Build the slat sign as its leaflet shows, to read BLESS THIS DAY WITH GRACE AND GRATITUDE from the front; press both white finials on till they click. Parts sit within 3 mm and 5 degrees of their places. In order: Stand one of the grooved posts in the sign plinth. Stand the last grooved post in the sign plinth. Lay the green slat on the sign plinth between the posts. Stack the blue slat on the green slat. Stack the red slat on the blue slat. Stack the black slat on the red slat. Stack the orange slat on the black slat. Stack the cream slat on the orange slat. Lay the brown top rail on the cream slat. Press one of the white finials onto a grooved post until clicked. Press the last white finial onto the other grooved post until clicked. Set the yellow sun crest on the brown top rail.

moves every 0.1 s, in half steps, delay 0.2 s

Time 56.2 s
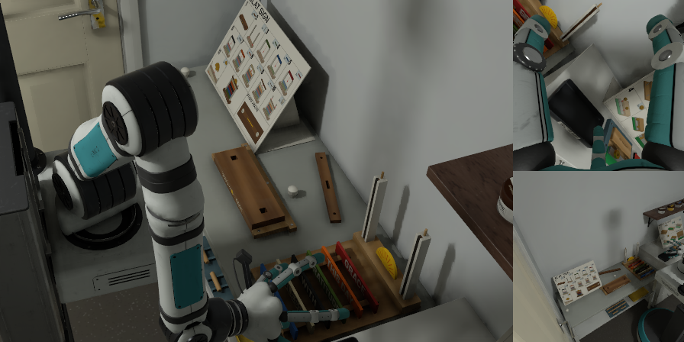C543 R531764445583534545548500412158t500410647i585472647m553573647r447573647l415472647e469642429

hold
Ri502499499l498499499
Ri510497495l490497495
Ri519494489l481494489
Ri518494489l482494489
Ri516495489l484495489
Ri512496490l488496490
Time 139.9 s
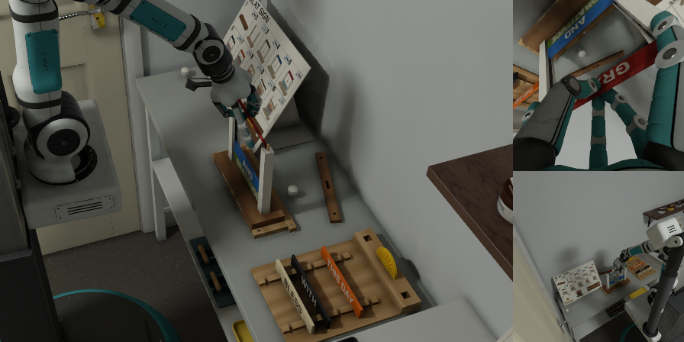C543 R502771590538590521584457533004t500491646i589471645m506508647r494508646l411471645e404655540

R500502500493500506500
R502502501492500514500
R506500502489500524500
R507500503487500529500
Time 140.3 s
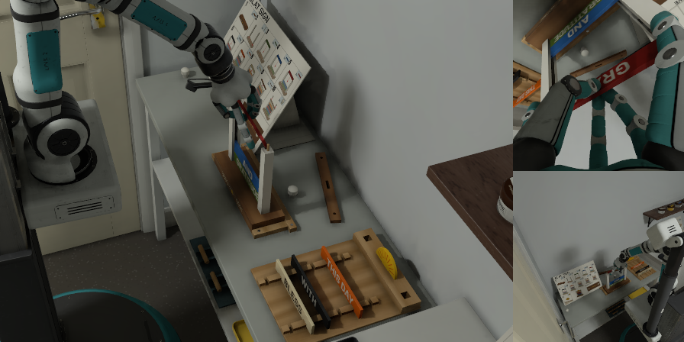C543 R502772589537591518584459534004t500491646i589471645m506508647r494509647l411471645e405655541

R511502504487500534500
R511504504487500534500
R512508502487500527500
R508512501490500520500
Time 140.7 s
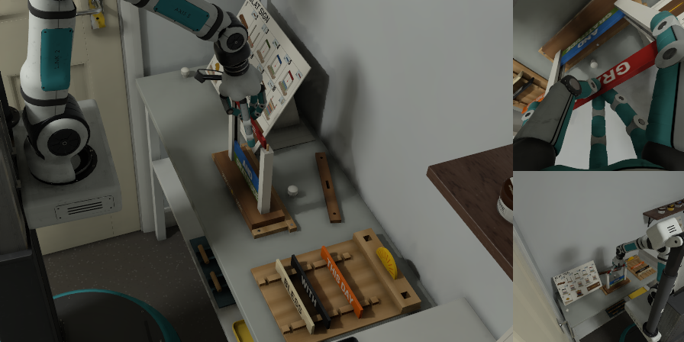C543 R503773590517598509591481537004t500491646i589471645m506508647r494509647l411471645e416656546

R503508499496500511500
hold
R499496497
R499498497500500500500
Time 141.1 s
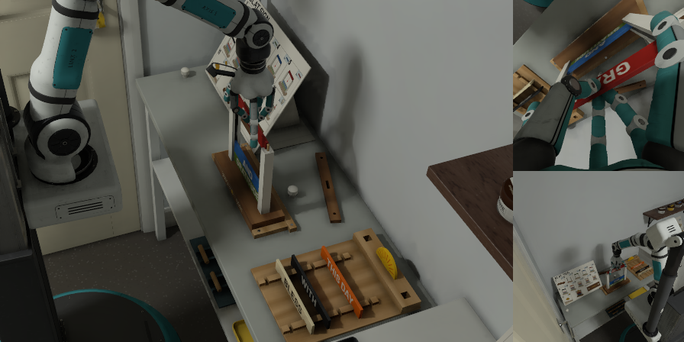C543 R504775591501600502593498538004t500491646i589471645m506508647r494509647l411471645e426659551

R501500498
R499512497
R499526497
R499550497
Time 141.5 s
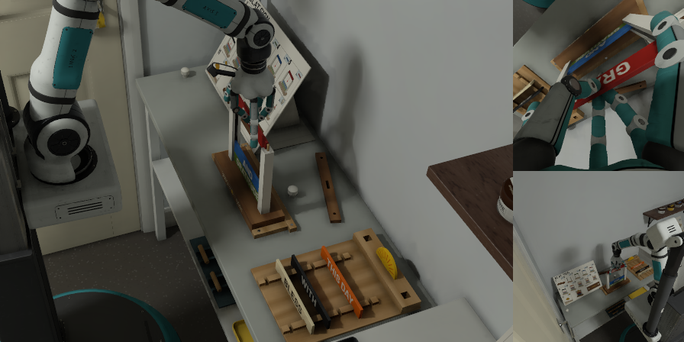C543 R504775591501600502593499538004t500491646i589471645m506508647r494509647l411471645e426659551

R499572497
R499586497
R497588497
R497574497
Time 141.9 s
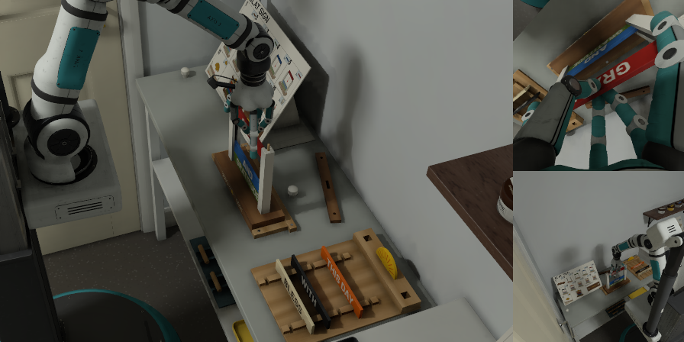C543 R504786591501600502593499538004t500491646i589471645m506508647r494509647l411471645e432661553

R498556499
R498536499
R499522497
hold
